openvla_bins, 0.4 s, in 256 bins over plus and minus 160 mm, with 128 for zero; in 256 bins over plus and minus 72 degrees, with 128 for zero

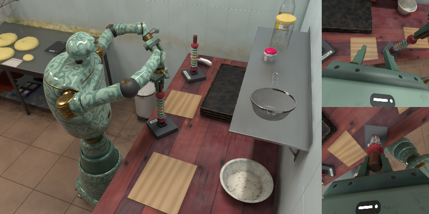R -7 -112 1607, 5 75 66, -68 51 -53, 31. L -1 -335 1760, 59 79 14, -59 55 -59, 50. Base. Camera 2120, -4 -75 -66

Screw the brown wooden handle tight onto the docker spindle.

128 128 128 132 190 182 66 128 128 128 128 128 128 117 128 128 128
